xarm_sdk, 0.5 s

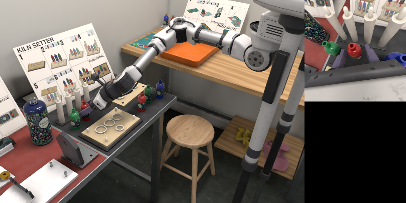R 724 484 855, 62 44 -64, 58 -81 0, 56. Camera -136 999 1564, 56 -60 -57, -72 -69 3
arm.set_servo_cartesian([724.5, 483.6, 855.2, 179.7, -49.9, 35.8])
arm.set_gripper_position(436)

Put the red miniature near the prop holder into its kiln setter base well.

arm.set_servo_cartesian([724.5, 484.2, 854.0, 179.8, -50.0, 35.8])
arm.set_gripper_position(127)
